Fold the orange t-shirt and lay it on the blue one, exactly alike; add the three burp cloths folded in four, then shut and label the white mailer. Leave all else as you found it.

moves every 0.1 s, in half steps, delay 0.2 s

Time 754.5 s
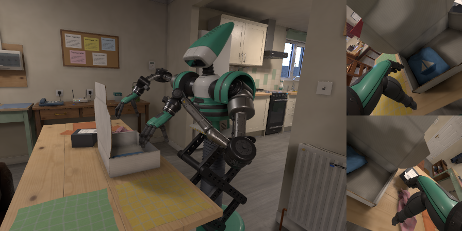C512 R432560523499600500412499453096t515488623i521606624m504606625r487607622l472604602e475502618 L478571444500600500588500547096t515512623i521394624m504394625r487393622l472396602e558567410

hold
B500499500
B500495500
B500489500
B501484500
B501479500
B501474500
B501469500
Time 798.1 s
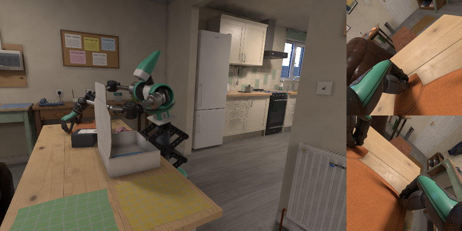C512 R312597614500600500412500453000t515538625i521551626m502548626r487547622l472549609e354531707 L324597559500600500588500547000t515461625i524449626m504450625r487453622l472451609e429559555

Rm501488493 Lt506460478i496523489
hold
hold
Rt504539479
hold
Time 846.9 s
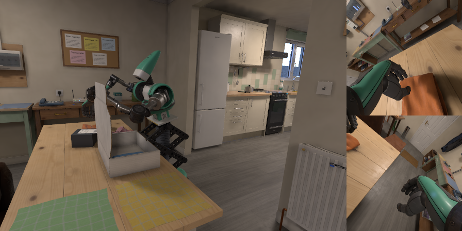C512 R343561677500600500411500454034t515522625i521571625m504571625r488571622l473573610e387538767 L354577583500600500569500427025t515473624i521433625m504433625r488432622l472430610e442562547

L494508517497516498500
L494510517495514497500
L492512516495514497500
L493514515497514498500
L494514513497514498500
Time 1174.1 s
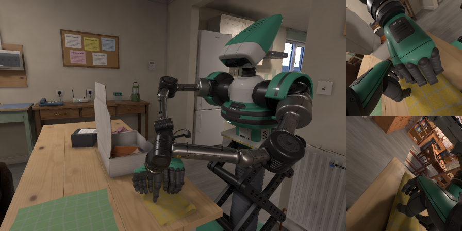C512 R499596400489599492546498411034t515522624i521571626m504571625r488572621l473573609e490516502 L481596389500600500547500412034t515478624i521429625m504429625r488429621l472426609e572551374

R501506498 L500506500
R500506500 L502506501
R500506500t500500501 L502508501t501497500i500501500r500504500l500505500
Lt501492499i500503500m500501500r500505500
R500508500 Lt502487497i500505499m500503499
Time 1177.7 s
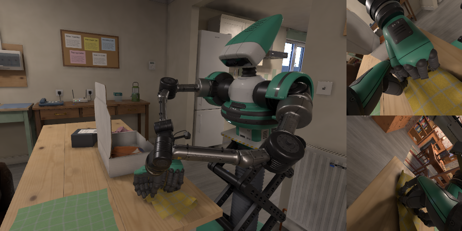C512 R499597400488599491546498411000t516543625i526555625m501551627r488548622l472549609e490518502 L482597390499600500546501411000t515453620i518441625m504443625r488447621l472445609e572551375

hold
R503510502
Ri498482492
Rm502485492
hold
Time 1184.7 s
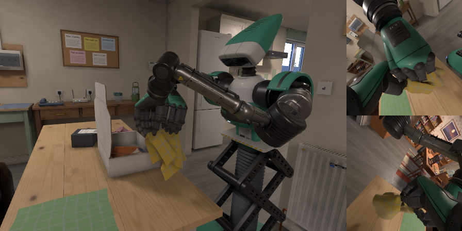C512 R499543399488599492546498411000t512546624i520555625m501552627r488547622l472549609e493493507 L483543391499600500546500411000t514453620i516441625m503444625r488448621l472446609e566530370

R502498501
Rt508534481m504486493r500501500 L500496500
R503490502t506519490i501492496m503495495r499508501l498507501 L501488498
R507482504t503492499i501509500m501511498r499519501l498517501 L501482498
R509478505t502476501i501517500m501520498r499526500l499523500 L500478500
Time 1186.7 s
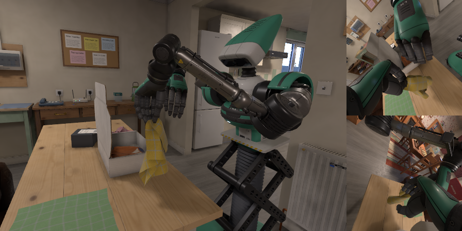C512 R501532415487599496508497400042t515518624i521575625m504575625r487575622l473577609e499476524 L483533390499600500546500411000t514453620i516441625m503444625r488448621l472446609e564525371

R496500514
R500500504
hold
hold
hold
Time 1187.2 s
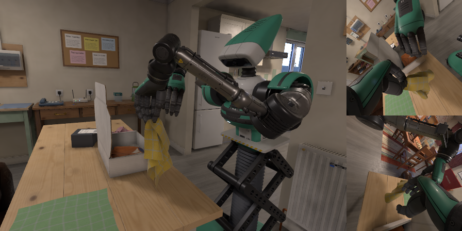C512 R500532420487599498496498400042t515518624i521575625m504575625r487575622l473577609e501474529 L483533390499600500546500411000t514453620i516441625m503444625r488448621l472446609e564525371

hold
hold
hold
hold
hold
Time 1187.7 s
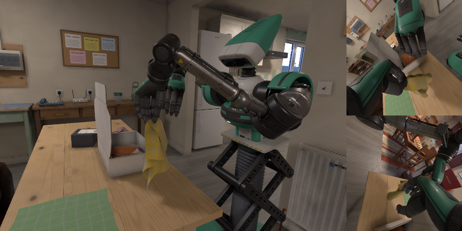C512 R500532420487599498497498400042t515518624i521575625m504575625r487575622l473577609e501474529 L483533390500600500546500411000t514453620i516441625m503444625r488448621l472446609e564525371

hold
hold
hold
hold
hold
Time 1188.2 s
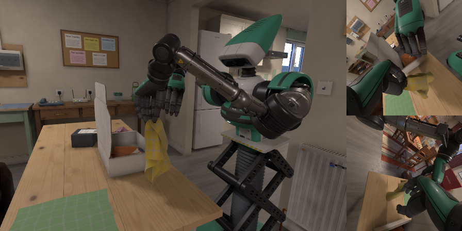C512 R500532420487599498497498400042t515518624i521575625m504575625r487575622l473577609e501474529 L483533390500600500546500411000t514453620i516441625m503444625r488448621l472446609e564525371

hold
hold
hold
hold
hold
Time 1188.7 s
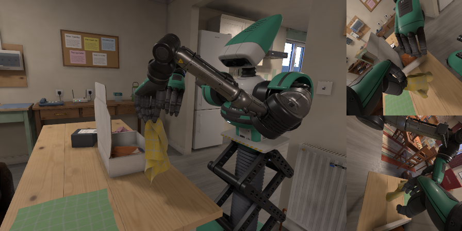C512 R500532420487599498497498400042t515518624i521575625m504575625r487575622l473577609e501474529 L483533390500600500546500411000t514453620i516441625m503444625r488448621l472446609e564525371

hold
hold
hold
hold
hold
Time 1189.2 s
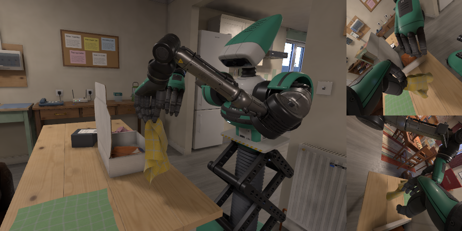C512 R500532420487599498497498400042t515518624i521575625m504575625r487575622l473577609e501474529 L483533390500600500546500411000t514453620i516441625m503444625r488448621l472446609e564525371

hold
hold
hold
hold
hold
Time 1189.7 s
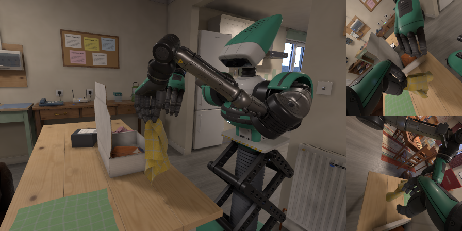C512 R500532420487599498497498400042t515518624i521575625m504575625r487575622l473577609e501474529 L483533390500600500546500411000t514453620i516441625m503444625r488448621l472446609e564525371

hold
hold
hold
hold
hold
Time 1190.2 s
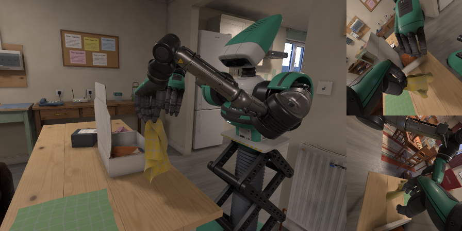C512 R500532420487599498497498400042t515518624i521575625m504575625r487575622l473577609e501474529 L483533390500600500546500411000t514453620i516441625m503444625r488448621l472446609e564525371

hold
hold
hold
hold
hold
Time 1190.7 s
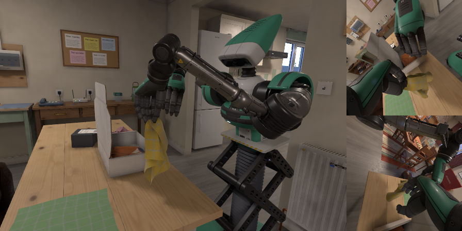C512 R500532420487599498497498400042t515518624i521575625m504575625r487575622l473577609e501474529 L483533390500600500546500411000t514453620i516441625m503444625r488448621l472446609e564525371

R494498513500506500500e505492510 L499498502500492500500
R487498525501510498500e507492523 L497498505500486500500
R484498530499510497500e504498528 L498498508500484500500
R483502532499512497500e503502530 L497500510500482500500
R481500531498512499500e504500528 L496498507500482500500
R481500531499512497500e504500528 L499498506500482500500
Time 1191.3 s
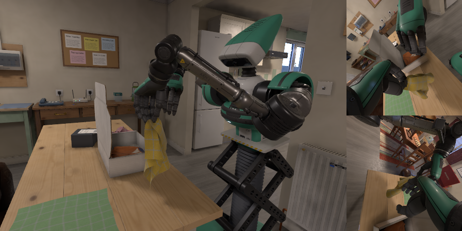C512 R497532424488599499491498400042t515518624i521575625m504575625r487575622l473577609e502473533 L483533391500600500554500416000t514453620i516441625m503444625r488448621l472446609e565525371

R480498530499514497500 L499498506500480500500
R481500531499514497500 L499500506500478500500
R480500530501514498500e497514528 L496498507500478500500t505475486
R478502529501514498500e492522528 L497498505500478500500
R478502529499516497500 L497498505500476500500
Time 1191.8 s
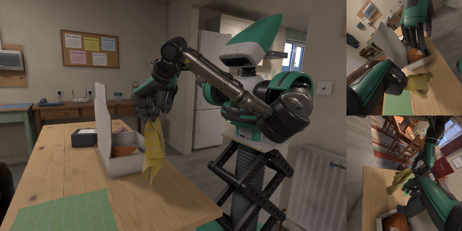C512 R492532432490599499478497402042t515518624i521575625m504575625r487575622l473577609e503473541 L482533393500600500569500427000t514453620i516441625m503444625r488448621l472446609e567527369

R478502529499516497500 L500498504500476500500
R479500527499516497500 L500498504499476502500
R477502526499518497500e498514522 L500500504500474500500
R477504523499518497500e493522519 L501500503500472500500
R477504523499518497500 L499500502500472500500t505475486
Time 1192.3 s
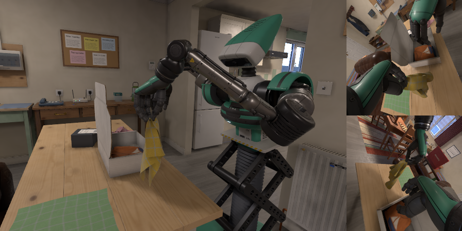C512 R486533440492600500464497407042t515518624i521575625m504575625r487575622l473577609e503477548 L481533394500600500583500444000t515453621i516441626m503444625r488448621l472446609e570528367

R476504520499518497500 L501500503500474500500
R478504517499518497500 L501498503500474500500
R480504514499518497500 L502498501500472500500
R480504514499520497500 L502498501500470500500r500501500
R479506511500520496500 L502500501500470500500
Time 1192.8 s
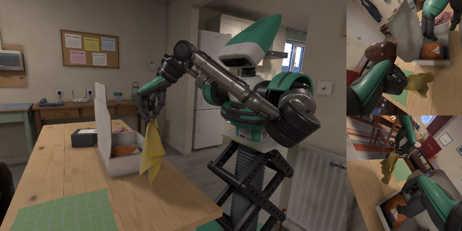C512 R480534446495600500448497414042t515518624i521575625m504575625r487575622l473577609e502481552 L481533395500600500595500467000t515453621i516440626m503444625r488448621l472446609e572528366

R480506506499520497500e491514499 L502502501500472500500
R482510503498520496500 L503506499500478500500e508496495
R480518502498522496500 L504514498502484501500
R478528498497522498500 L507532492504488500500
R476538493497522498500 L513552487505492499500
